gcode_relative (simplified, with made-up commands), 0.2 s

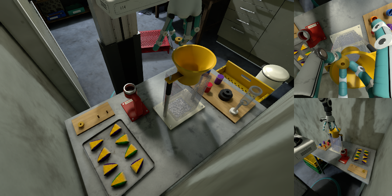R 482 11 382, 0 0 -100, 96 27 0, 24, tips 0 -19 146, 89 -29 145, 11 17 146, -12 16 145, -96 -31 143. Camera 817 -334 673, -50 30 -81, 54 84 -3

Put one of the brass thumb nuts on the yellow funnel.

G91 G1 X21.5 Y43.2 Z2.2 A-0.5 B0.1 C0.8 S9.2
